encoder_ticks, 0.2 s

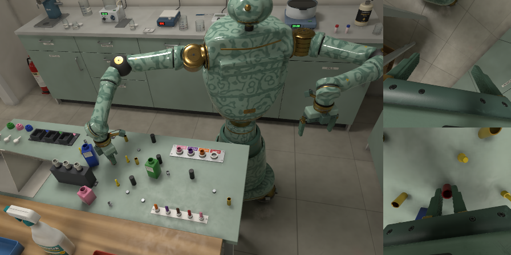R joints 53 97 -75 79 122 -74 58, 292 -674 27, -1 0 -100, 85 53 -1, 20. L joints 97 51 -91 124 123 -108 107, 399 198 132, 0 0 -100, 0 100 0, 110. Torso joints 322. Base. Camera 1125 -323 952, -72 2 -69, 12 99 -9
2649,3157,1192,2944,3441,1209,2706,20,3150,2627,1010,3458,3448,822,3271,110,322,0,0,2048

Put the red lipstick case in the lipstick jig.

2670,3187,1217,2987,3446,1157,2739,15,3150,2628,1010,3459,3448,822,3271,110,322,0,0,2048
